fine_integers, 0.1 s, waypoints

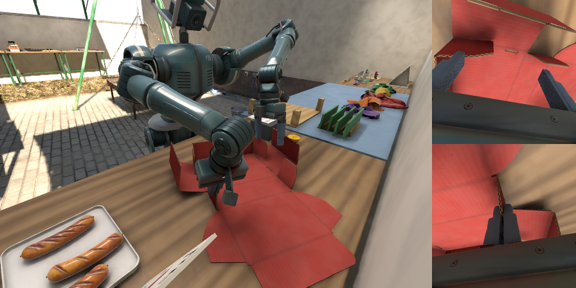R 555 -218 51, -38 11 -92, -27 -96 0, 2. L 496 59 104, 22 -6 -97, 95 -23 23, 109. Base. Camera 874 -466 398, -70 55 -46, 60 80 3
55493,-21840,5122,-29946,4139,6211,245,49639,5866,10379,23156,18220,1998,10917,0,0,0

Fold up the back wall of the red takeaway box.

54011,-21163,6028,-31038,4232,1730,13,49670,5990,9736,23087,18131,2153,11000,40,43,2
